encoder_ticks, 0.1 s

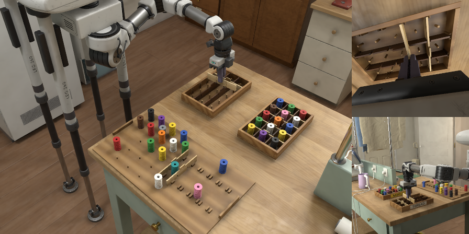R joints -106 102 88 112 78 83 -6, 555 347 970, 8 0 -100, -1 100 0, 3. Torso joints 642. Base. Camera 1236 -663 1874, -50 53 -69, 73 69 1
838,3213,3047,3319,2934,2989,1983,3,642,0,0,2048

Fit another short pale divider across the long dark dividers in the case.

837,3209,3056,3323,2941,2986,1981,0,642,0,0,2048
